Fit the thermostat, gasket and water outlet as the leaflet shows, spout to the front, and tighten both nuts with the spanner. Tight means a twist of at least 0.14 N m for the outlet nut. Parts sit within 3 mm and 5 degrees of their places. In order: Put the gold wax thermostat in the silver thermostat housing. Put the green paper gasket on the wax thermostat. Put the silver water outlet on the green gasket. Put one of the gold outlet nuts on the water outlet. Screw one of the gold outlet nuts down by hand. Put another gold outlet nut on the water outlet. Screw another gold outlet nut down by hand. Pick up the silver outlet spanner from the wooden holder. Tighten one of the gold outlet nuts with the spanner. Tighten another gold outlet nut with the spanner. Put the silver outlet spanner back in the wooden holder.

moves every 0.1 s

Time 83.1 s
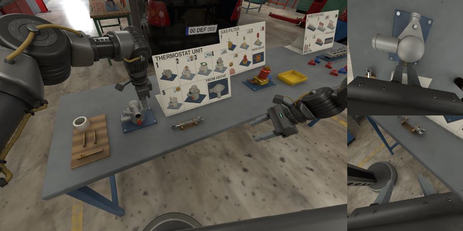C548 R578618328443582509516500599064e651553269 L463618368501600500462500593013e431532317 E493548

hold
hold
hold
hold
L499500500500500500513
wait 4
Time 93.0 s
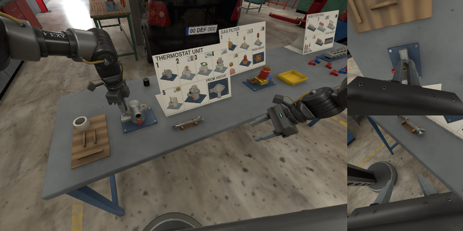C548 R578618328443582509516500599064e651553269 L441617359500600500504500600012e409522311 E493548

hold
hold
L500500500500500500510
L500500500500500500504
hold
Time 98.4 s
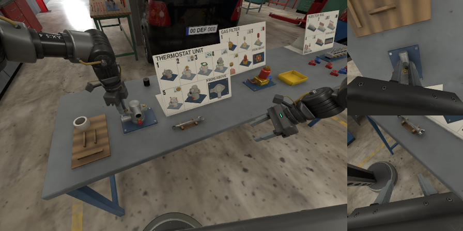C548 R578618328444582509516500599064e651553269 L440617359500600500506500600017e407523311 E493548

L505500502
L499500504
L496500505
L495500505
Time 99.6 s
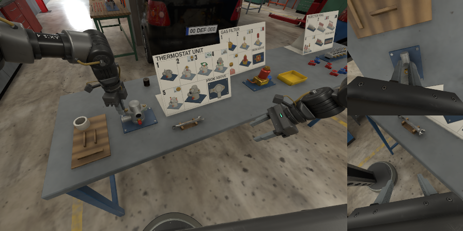C548 R578618328444582509516500599064e651553269 L439617358500600500506500600016e406523311 E493548

L508501504
L509500502
L507500501
L504500501
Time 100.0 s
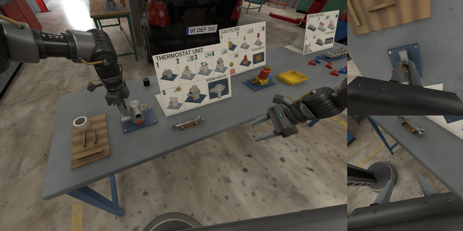C548 R578618328444582509516500599064e651553269 L441617359500600500506500600017e408524311 E493548

L501500501
hold
hold
hold
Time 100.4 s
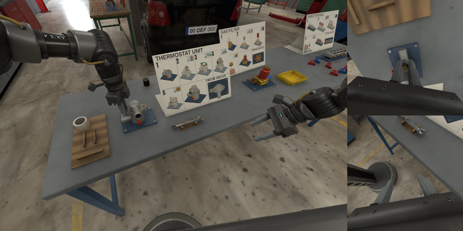C548 R578618328443582509516500599064e651553269 L441617359500600500506500600016e408524312 E493548

hold
L499499501
L497500503
L496500504
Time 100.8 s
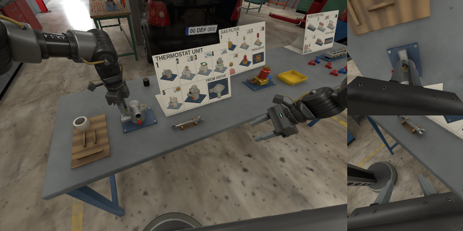C548 R578618328443582509516500599064e651553269 L440617360500600500506500600017e408524312 E493548

L496500505
L497500507
L498500507
L497500498
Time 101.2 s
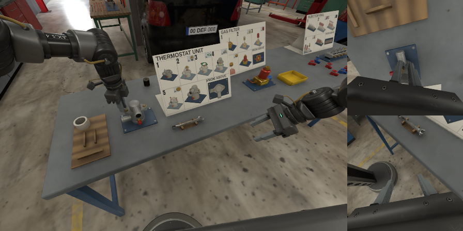C548 R578618328444582509516500599064e651553269 L439617362500600500506500600017e409525312 E493548

L497500486e488493494
L499499486
L502499493
L504500501
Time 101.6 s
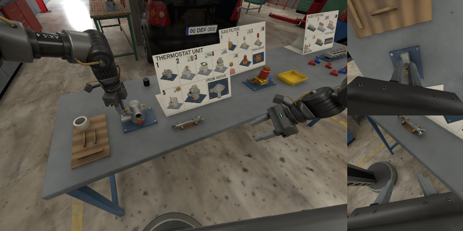C548 R578617328444582509516500599064e651553269 L439617358500600500506500600016e406522311 E493548

L506500504
L508500504
L509500503
L505500503
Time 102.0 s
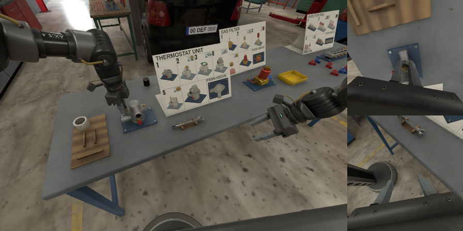C548 R578618328444582509516500599064e651553269 L441617359500600500506500600016e408523311 E493548

L499500504
L495500505
L495501505
L497500507
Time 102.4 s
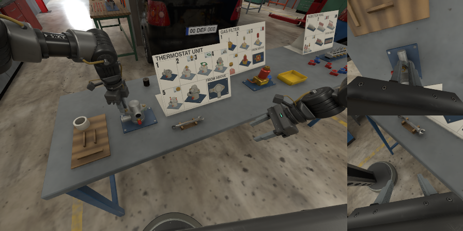C548 R578617328443582509516500599064e651553269 L440617360500600500506500600017e408523312 E493548

L498500507
L498500498
L497500487
L499499486
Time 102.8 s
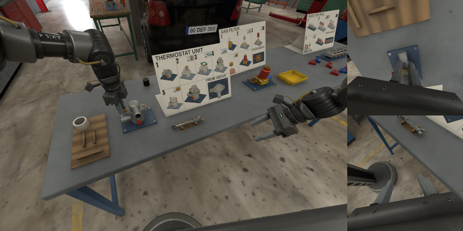C548 R578618328443582509516500599064e651553269 L438617358500600500506500600016e406523311 E493548

L502499494
L504500501
L506500503
L507500503
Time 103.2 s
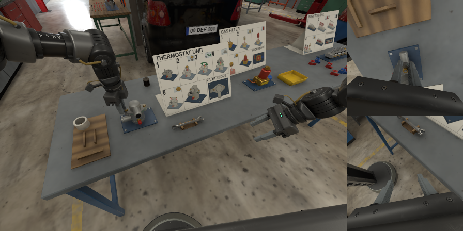C548 R578618328444582509516500599064e651553269 L439617358500600500506500600017e407523311 E493548

L508500502
L505500503
L499500504
L495500505
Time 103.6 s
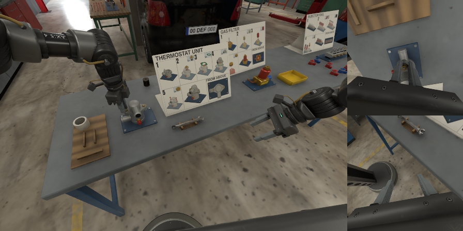C548 R578618328443582509516500599064e651553269 L440617360500600500506500600017e408524312 E493548

L495500505
L496500507
L497500507
L497500498
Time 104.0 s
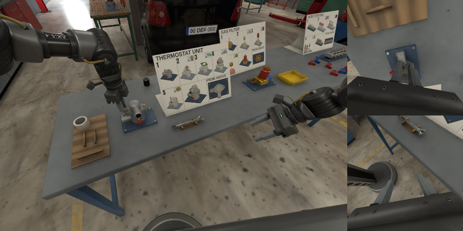C548 R578617328444582509516500599064e651553269 L439617362500600500506500600017e409524312 E493548

L497500487
L499499487
L502499494
L504500501
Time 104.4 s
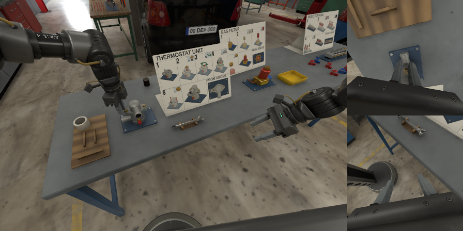C548 R578617328444582509516500599064e651553269 L439617358500600500506500600016e406523311 E493548

L506500503
L508500504
L510500503
L506500503
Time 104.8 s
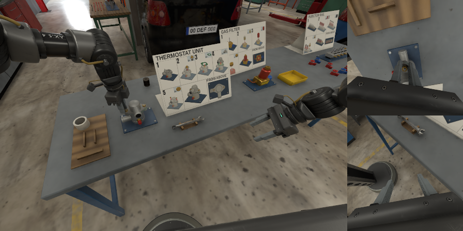C548 R578618328444582509516500599064e651553269 L441617359500600500506500600016e408523311 E493548

L500500504
L496500505
L495500505
L496500508
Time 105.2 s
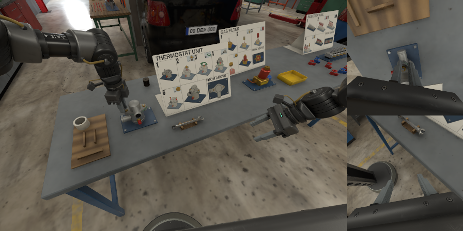C548 R578617328444582509516500599064e651553269 L440617361500600500506500600017e408524312 E493548

L497500508
L498500498
L497500486e487493494
L499500486
